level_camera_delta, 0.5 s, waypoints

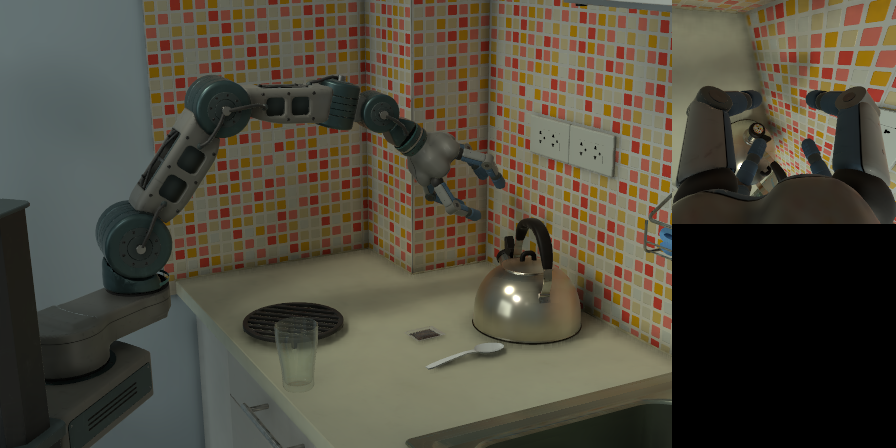R 253 488 1844, 73 65 22, 64 -54 -55, 83, tips 0 -51 157, 51 0 158, 0 51 158, -51 0 158. Camera 1589, -1 28 96, 100 3 0

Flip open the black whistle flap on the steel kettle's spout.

R513512502500500500501t500500500i500500500m500500500r500500500
